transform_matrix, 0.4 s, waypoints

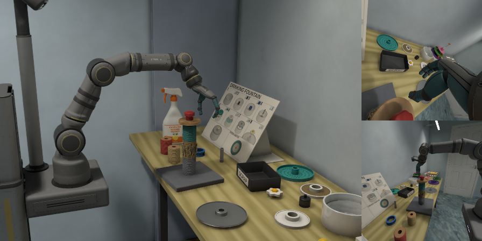R 571 -52 279, 1 0 -100, 61 -80 0, 49, tips 13 9 104, 18 70 106, 3 70 105. Base. Camera -49 -1522 722, 31 91 -28, 94 -33 0
matrix: 0.796 0.606 0.007 0.571 0.606 -0.796 0.002 -0.052 0.007 0.003 -1.000 0.279; gripper: 0.049; thumb: 0.013 0.009 0.104; index: 0.018 0.070 0.106; middle: 0.003 0.070 0.105
base: 0.000 0.000 0.000

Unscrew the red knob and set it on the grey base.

matrix: 0.917 0.400 0.007 0.585 0.400 -0.917 0.002 -0.035 0.007 0.001 -1.000 0.279; gripper: 0.050; middle: 0.004 0.070 0.105
base: 0.000 0.000 -0.001
